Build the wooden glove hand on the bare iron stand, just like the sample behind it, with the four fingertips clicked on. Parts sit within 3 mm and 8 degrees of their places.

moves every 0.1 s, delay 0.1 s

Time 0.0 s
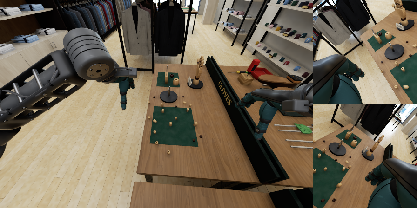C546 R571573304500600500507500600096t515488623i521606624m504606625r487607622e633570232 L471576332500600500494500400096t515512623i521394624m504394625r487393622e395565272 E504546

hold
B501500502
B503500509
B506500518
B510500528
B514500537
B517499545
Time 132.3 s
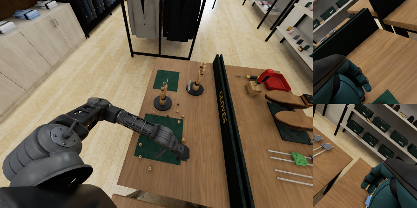C556 R622599179500600500600500493056t515511624i524582625m506582625r490541566e557551098 L533680280501600500407501535021t515471624i524435625m506435626r490460566e428623325 E553556

hold
L499510499
L499520499499500500500
L498526498
L498524499
L499520499
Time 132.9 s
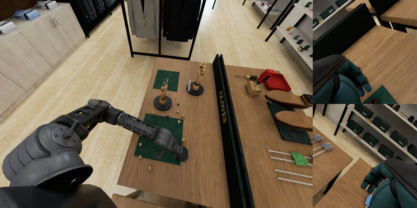C556 R622599179500600500600500493056t515511624i524582625m506582625r490541566e557551098 L532688280501600499407501535021t515471624i524435625m506435626r490460566e428625323 E553556

L500513500
L501506500
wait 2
Lt499500500
Lt499495500i500504500m500506499
L499501500
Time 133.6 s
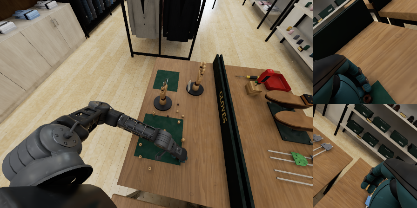C556 R622599179500600500600500493056t515511624i524582625m506582625r490541566e557551098 L532692280501600499407501536022t516472624i524435625m506435626r490460566e428626322 E553556

L499501501i500504500m500505500
Lt500495500i500505500m500504500
Lt500495500m500504500
Lt500494500i500505500m500505500
Lt500495499i500505500m500505500
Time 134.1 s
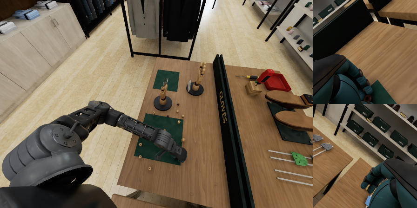C556 R622599179500600500600500493056t515511624i524582625m506582625r490541566e557551098 L532691280501600499407501536011t515468625i524442625m506443625r490460566e428626322 E553556

Lt500496499i500501500m500501500
Lt500491497i499502499m500502498r500500499
Lt501485495i499504498m500504497r500500497
L500501500t501482494i498506497m499507496
Lt501484495i498507497r500500497
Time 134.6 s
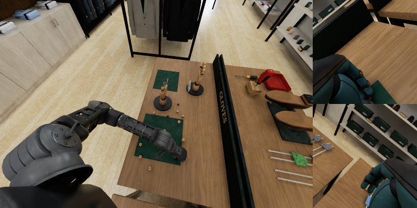C556 R622599179500600500600500493056t515511624i524582625m506582625r490541566e557551098 L532692280501600499407501536007t516465624i524443626m507444625r490460564e428626322 E553556

Lr500500497
L500499500i499508497m500507497
L500491501t500486495r500500497
L499480503
L498468512r500499497
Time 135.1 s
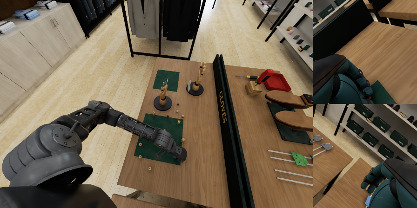C556 R622599179500600500600500493056t515511624i524582625m506582625r490541566e557551098 L532690280501600499407501536006t516465624i524443625m506444625r490460560e428625323 E553556

L496462521500499500500
L494459532500498500500
L492460538500498500500r500499498
L491462542500498499500
L491464543
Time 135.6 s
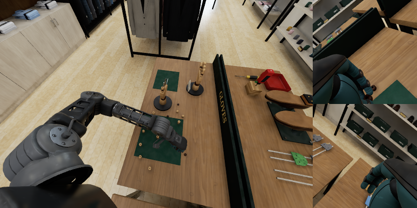C556 R622599179500600501600500493056t515511624i524582625m506582625r490541566e557551098 L530672292501600499406501533006t515465624i524443625m506444625r490458557e423614331 E553556

L491466545500498500500
L491467546500498500500
L491468547501498499500
L490469547501498499500
L490470548500497500500
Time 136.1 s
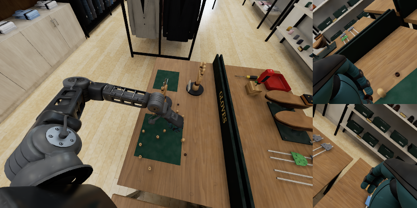C556 R622599179500600501600500493056t515511624i524582625m506582625r490541566e557551098 L525655315503600500405503530006t515465624i524443625m506444625r490458556e414597336 E553556

L491471548500497500500
L491471548
L490471548500498499500
L490472549500498499500
L490473549500498499500
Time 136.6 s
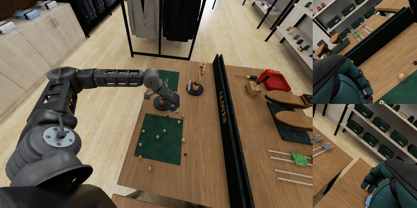C556 R622599179500600501600500493056t515511624i524582625m506582625r490541566e557551098 L521639339504600501404503526006t515465624i524443625m506444625r490458556e408586337 E553556

L490475549500498500500
L490475550501498500500
L490476550501498500500
L491479548500498500500
L492485542e513502505
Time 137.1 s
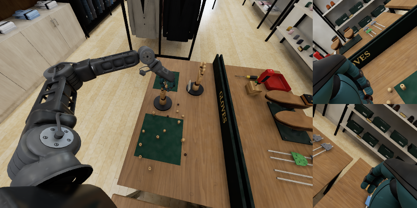C556 R622599179500600500600500493056t515511624i524582625m506582625r490541566e557551098 L516626365505600501403504523006t515465624i524443625m506444625r490458556e409584338 E553556

L494493534500499500500
L496501521
L498508509t501486496m500508496r500499500
L499510502
L500509501
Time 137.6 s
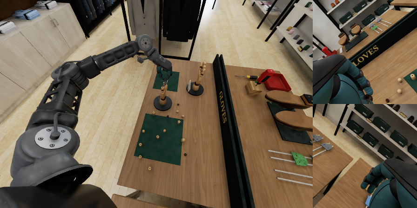C556 R622599179500600500600500493056t515511624i524582625m506582625r490541566e557551098 L513623380505600501402505522006t515465624i524443625m506444625r490458556e413585340 E553556

L500505500
L500503500
hold
L500500500
L500500500
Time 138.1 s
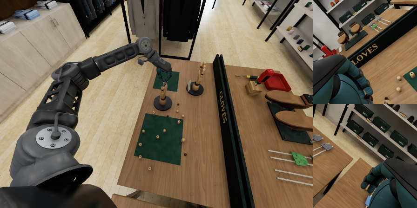C556 R622599179500600500600500493056t515511624i524582625m506582625r490541566e557551098 L513626380505600501402504521006t515465625i524444625m507444625r490457556e413586340 E553556

L501503501500498500500
L501506502500496500500
L500509502499495500500
L500511501
L500512501500498500500
L500511500
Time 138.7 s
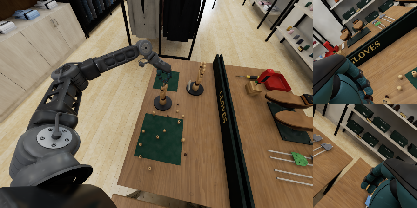C556 R622599179500600500600500493056t515511624i524582625m506582625r490541566e557551098 L513629381505600501401504516006t515465625i524444625m507444625r490457556e413586339 E553556

hold
L500502500
hold
hold
L500510500t502486495
